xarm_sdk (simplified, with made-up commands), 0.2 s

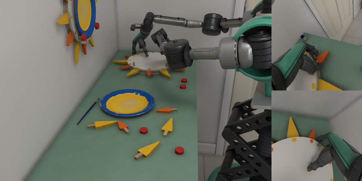R 729 -250 35, -19 7 -98, 90 -39 -20, 96, tips 15 -12 123, 24 103 125, 7 107 125, -10 40 66, -21 39 60. L 492 -189 21, -4 -4 -100, 24 97 -5, 25, tips 15 -26 125, 24 -68 126, 6 -64 125, -10 -40 60, -21 -40 54. Base. Camera 18 1131 603, 42 -78 -46, -89 -46 -3
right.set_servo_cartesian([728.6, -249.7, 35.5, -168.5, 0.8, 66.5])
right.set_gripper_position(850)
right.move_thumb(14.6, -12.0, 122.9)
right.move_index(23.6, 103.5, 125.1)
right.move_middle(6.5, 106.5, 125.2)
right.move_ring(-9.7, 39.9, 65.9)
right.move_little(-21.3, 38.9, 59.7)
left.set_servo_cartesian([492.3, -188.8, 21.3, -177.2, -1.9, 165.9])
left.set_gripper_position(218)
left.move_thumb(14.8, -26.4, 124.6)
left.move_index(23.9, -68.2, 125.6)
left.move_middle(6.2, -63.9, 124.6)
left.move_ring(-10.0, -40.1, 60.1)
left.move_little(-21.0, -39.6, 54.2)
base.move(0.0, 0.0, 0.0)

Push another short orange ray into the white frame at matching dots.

right.set_servo_cartesian([728.5, -249.7, 35.6, -168.5, 0.8, 66.5])
right.move_thumb(14.7, -12.2, 122.8)
right.move_index(23.4, 105.2, 124.1)
right.move_middle(6.4, 106.5, 124.9)
right.move_ring(-9.8, 39.9, 65.2)
right.move_little(-21.1, 38.9, 59.8)
left.set_servo_cartesian([493.0, -185.9, 20.8, -177.4, -0.6, 161.9])
left.set_gripper_position(70)
left.move_thumb(15.9, -36.5, 122.6)
left.move_index(22.9, -60.6, 123.7)
left.move_middle(6.2, -62.5, 124.2)
left.move_ring(-10.1, -40.2, 58.6)
left.move_little(-20.9, -39.8, 53.5)
